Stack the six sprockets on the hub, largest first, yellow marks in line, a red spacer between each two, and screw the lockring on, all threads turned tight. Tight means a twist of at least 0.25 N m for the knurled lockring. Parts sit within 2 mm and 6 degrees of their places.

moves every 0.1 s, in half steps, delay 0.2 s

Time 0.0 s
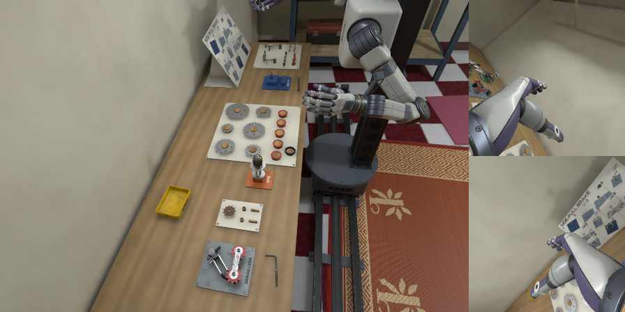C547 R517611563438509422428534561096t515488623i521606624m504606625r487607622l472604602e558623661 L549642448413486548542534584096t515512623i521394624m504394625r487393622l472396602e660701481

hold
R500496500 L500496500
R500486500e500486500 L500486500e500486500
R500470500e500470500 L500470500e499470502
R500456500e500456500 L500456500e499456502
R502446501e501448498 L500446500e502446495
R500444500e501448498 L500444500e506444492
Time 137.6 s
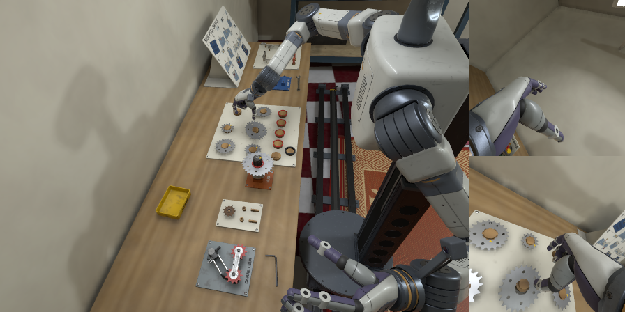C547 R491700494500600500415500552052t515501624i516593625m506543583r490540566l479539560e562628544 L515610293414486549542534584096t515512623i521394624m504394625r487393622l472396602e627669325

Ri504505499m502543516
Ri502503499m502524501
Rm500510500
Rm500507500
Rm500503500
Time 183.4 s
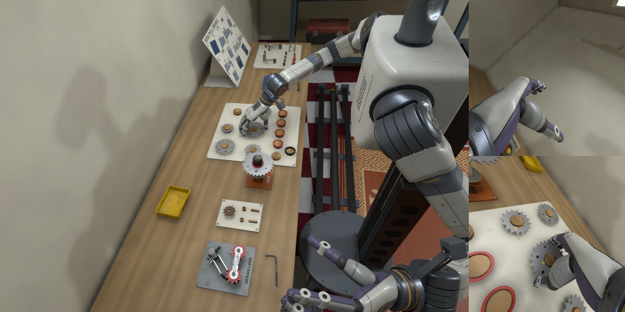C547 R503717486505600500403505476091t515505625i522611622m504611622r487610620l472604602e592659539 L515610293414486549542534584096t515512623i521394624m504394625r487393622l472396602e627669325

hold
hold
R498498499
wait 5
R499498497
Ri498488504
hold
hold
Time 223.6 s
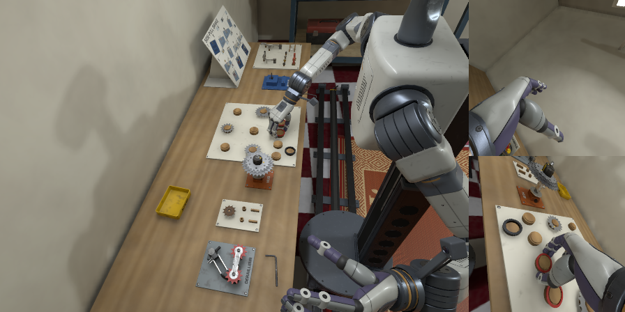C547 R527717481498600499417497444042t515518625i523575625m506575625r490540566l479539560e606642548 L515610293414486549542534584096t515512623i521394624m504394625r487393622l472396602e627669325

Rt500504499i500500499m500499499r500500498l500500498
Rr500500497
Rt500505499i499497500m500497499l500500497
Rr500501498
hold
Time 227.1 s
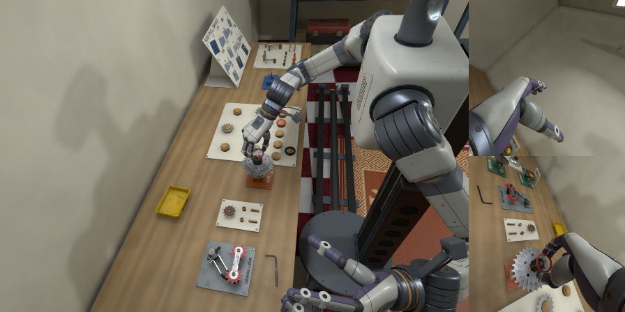C547 R501685423498600501418499443039t515519624i523574626m506573625r490541563l479539556e551665509 L515610293414486549542534584096t515512623i521394624m504394625r487393622l472396602e627669325

R501528503493500501500
R499530502
R500526500
R503516499
R502506501e501496507
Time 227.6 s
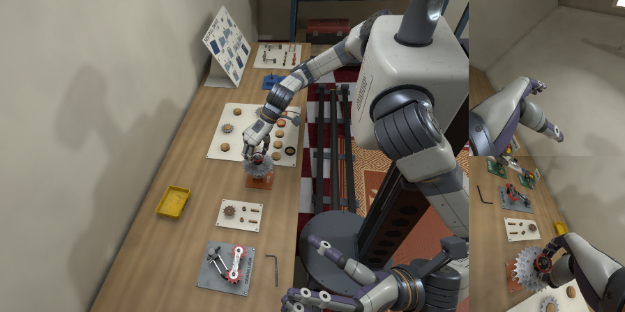C547 R501690423497600497418496443039t515519624i523574626m506573625r490541563l479539556e554668511 L515610293414486549542534584096t515512623i521394624m504394625r487393622l472396602e627669325

R499502502
R497502503
R496500500
R496500498
R500500496
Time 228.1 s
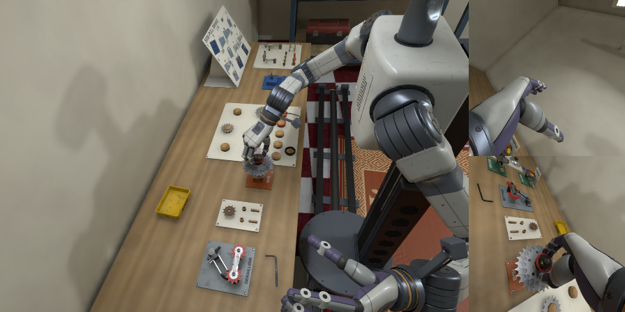C547 R501692423497600497418496443039t515519624i523574626m506573625r490541563l479539556e555667512 L515610293414486549542534584096t515512623i521394624m504394625r487393622l472396602e627669325

R503502497
R504502500
R503502503
R500500504
R498500504
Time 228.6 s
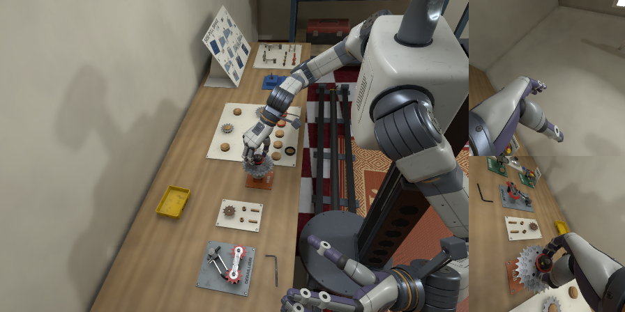C547 R501692423497600497418496443039t515519624i523574626m506573625r490541563l479539556e555668512 L515610293414486549542534584096t515512623i521394624m504394625r487393622l472396602e627669325

R497500501
R498502499
R499500497
R502500496
R504500500
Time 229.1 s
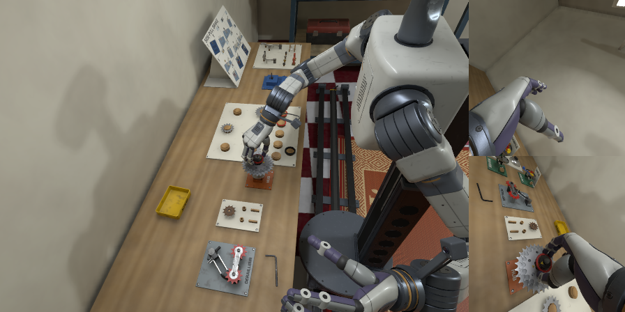C547 R501692423497600497418496443039t515519624i523574626m506573625r490541563l479539556e555668512 L515610293414486549542534584096t515512623i521394624m504394625r487393622l472396602e627669325

R504502502
R501502503
R499502502
R497500501
hold
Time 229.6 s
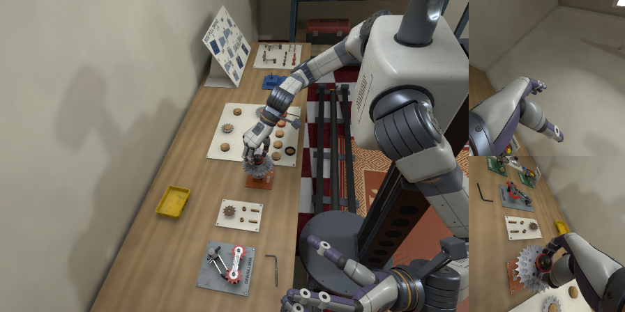C547 R501693423497600497418496443039t515519624i523574626m506573625r490541563l479539556e555668512 L515610293414486549542534584096t515512623i521394624m504394625r487393622l472396602e627669325

R500500500
hold
hold
R500502500
hold
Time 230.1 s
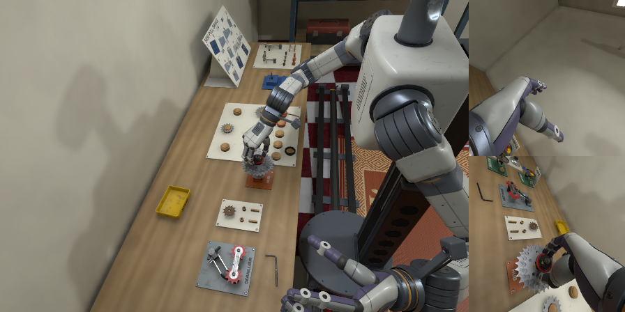C547 R501693423497600497418496443039t515519624i523574626m506573625r490541563l479539556e555668512 L515610293414486549542534584096t515512623i521394624m504394625r487393622l472396602e627669325

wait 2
R500504500
R500508500
R500508500
Rt501503500m500498500r500500499
Rt500501500i500499500m500499500
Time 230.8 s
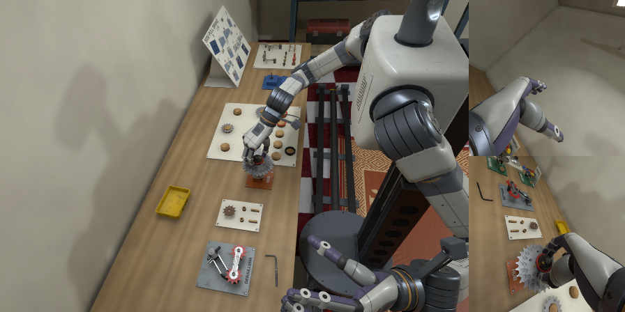C547 R501694423497600497418496443039t515519624i523574626m506573625r490541563l479539556e556668512 L515610293414486549542534584096t515512623i521394624m504394625r487393622l472396602e627669325

Rt500499500i500501500m500501500r500500501
Rt500497500i500504500m500503500r500500501
Rt500495500i500505500m500505500
Rt500492500i500506500m500508500r500500501l500500502
Rt500492500r500500502
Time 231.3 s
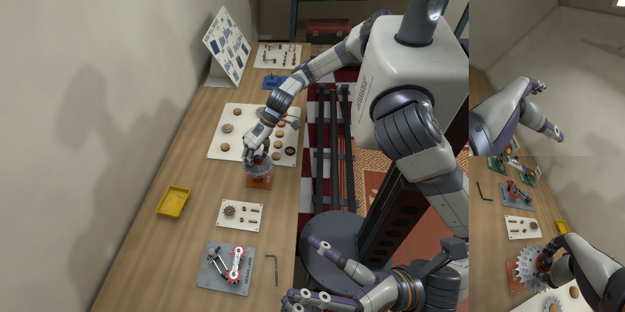C547 R501694423497600497418496443043t515518624i523576626m506575625r490541563l479539556e556668512 L515610293414486549542534584096t515512623i521394624m504394625r487393622l472396602e627669325

Rt500493500i500502500r500500502
Rr500500502l500500502
hold
hold
R502480501498494499500t500501500
R501458503500490500500t500504500i500498499m500499499l501500499
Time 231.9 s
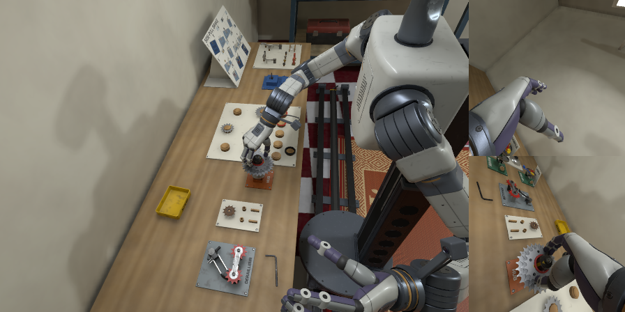C547 R501694423497600497418496443057t515510624i523581626m506582625r490541566l478539560e556668512 L515610293414486549542534584096t515512623i521394624m504394625r487393622l472396602e627669325

R500438515500482500500i500499499
R503438532500474500500t500500501i500502500m500501500l501500500
R507458562500468500500t500497500i500504500m500503500
R510488586500466500500t500495500i500505501m500504501
R510510603500466500500i500503500
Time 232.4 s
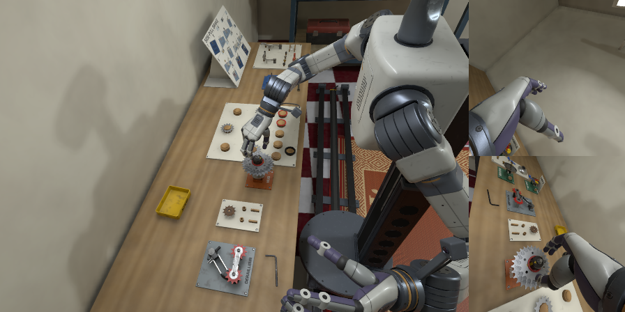C547 R501682427497600497427496431055t515512625i523581625m506582625r490541566l479539559e554660519 L515610293414486549542534584096t515512623i521394624m504394625r487393622l472396602e627669325

R511518608500468500500t500497500i500503500m500503500
R511522608501468498500
R511522606503468499500t500497500i500503500m500503500
R511522606502468501500t500498500
R512522609500468500500t500497500i500503500m500502500
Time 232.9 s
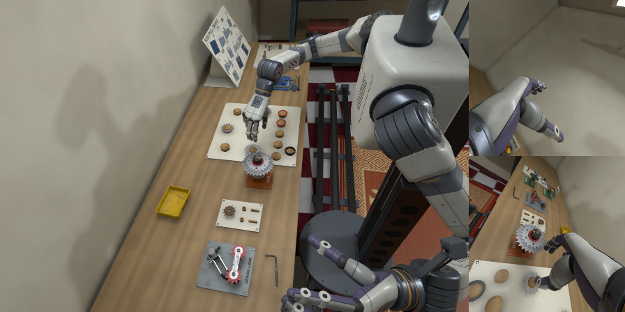C547 R504685453499600497450496414065t515507625i523586625m506587625r490541566l479539559e570649538 L515610293414486549542534584096t515512623i521394624m504394625r487393622l472396602e627669325

R511520608500468500500
R511520606503468499500t500497500i500502500m500502500
R511522608503468499500t500498500m500502500
R511522606501468498500t500497500i500503500m500503500
R511522608500468500500t500498500i500502500
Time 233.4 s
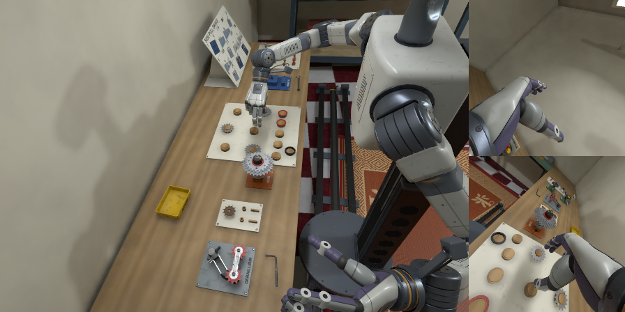C547 R508690480499600497475497403072t515503625i523590625m506590625r490541566l479539559e582642546 L515610293414486549542534584096t515512623i521394624m504394625r487393622l472396602e627669325

R511522606502468501500t500498500i500503500m500503500
R511522606502468501500
R511526602503468499500t500497500i500503500m500503500
R508544585503468499500t500498500
R506562560503468499500t500498500
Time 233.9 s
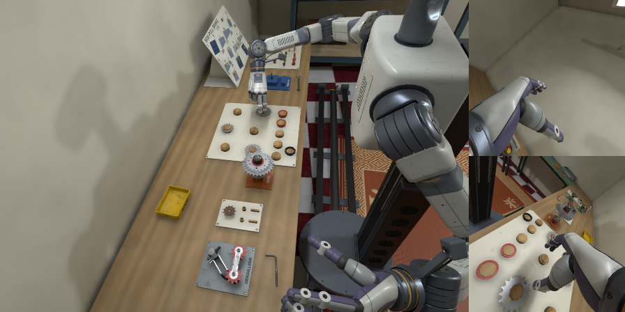C547 R511696507500600497502497400079t515500625i524594626m506594625r490541566l479539559e585640548 L515610293414486549542534584096t515512623i521394624m504394625r487393622l472396602e627669325

R501562531502474501500e475516487
R501548513502482501500
R499526502
hold
hold
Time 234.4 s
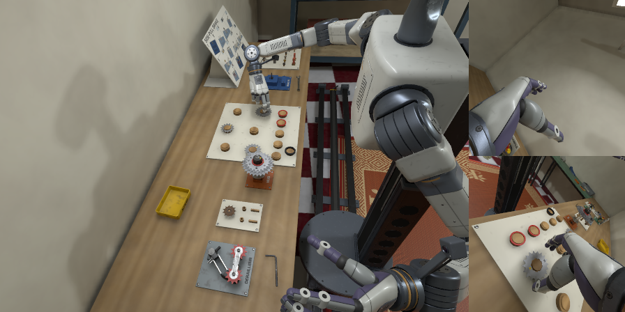C547 R512708518500600498523498403083t515498624i524595626m506595625r490541566l479539559e581643545 L515610293414487549542534584096t515512623i521394624m504394625r487393622l472396602e627668325

hold
hold
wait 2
R500516500
R500530500
R500538500
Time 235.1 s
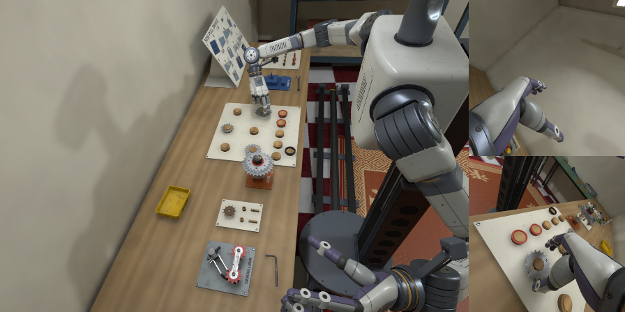C547 R512710518500600499523499403083t515498625i524595626m506595625r490541566l479539559e580644545 L515610293414486549542534584096t515512623i521394624m504394625r487393622l472396602e627669325

R500532500
R501522498
hold
R500502500
Rt500504500i500496500m500495500
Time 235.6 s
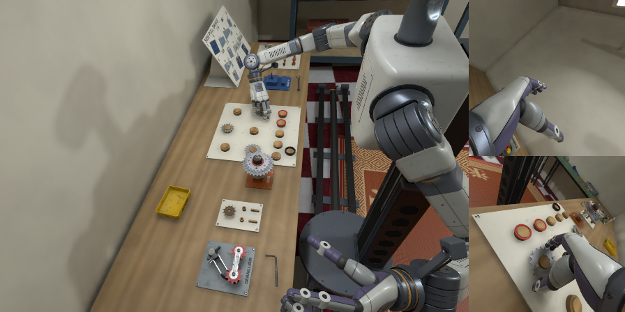C547 R512716518500600499523499403083t515498625i524595626m506595625r490541566l479539559e579646543 L515610293414486549542534584096t515512623i521394624m504394625r487393622l472396602e627669325

hold
Rt500504500i500496500m500495500
Rt500504500i500496500m500495500
Rt500504500i500496500m500495500
Rt500499500i500501500m500499500
Rt500504500i500499500m500498500r500500499l500500499
Rt500506500i500498500r500500497l500500498
Ri500497500l500500497
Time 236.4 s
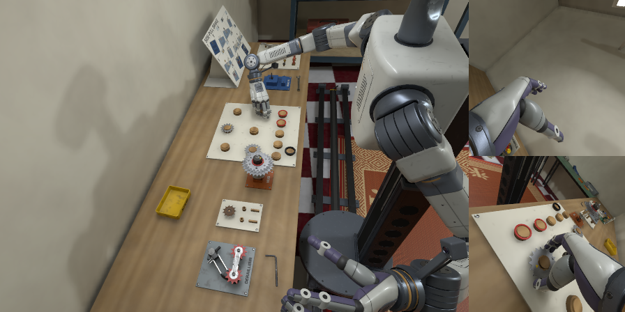C547 R512716518500600499523499403073t515503624i524591625m506590625r490541566l479539559e579646543 L515610293414486549542534584096t515512623i521394624m504394625r487393622l472396602e627669325

Ri500496500m500496499r500500497
Rr500500497l500500498
Rr500500497l500501498
Rt500506500m500496500r500501498
hold
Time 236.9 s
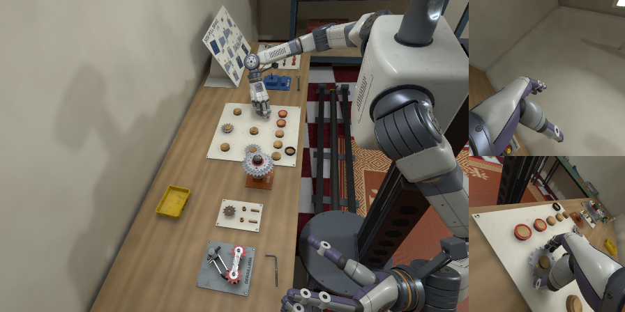C547 R512716518500600499523499403071t515504624i524590625m506589625r490540560l479540555e579646543 L515610293414486549542534584096t515512623i521394624m504394625r487393622l472396602e627669325

R500496500
R500488500
R499474497500504500500
R499460497500514500500
R498456484500524500500
R495458463500532500500
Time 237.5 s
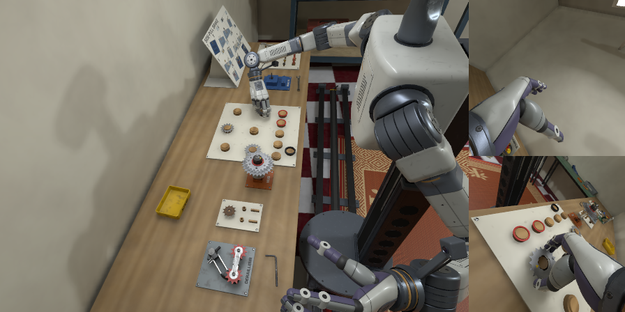C547 R511712518500600499520499402071t515503624i524589625m506589625r490541560l479540555e581645545 L515610293414486549542534584096t515512623i521394624m504394625r487393622l472396602e627669325

R491466441498534499500
R488470429497538501500
R487474422497538501500
R488474420499538502500e508492506
R488476420500538500500
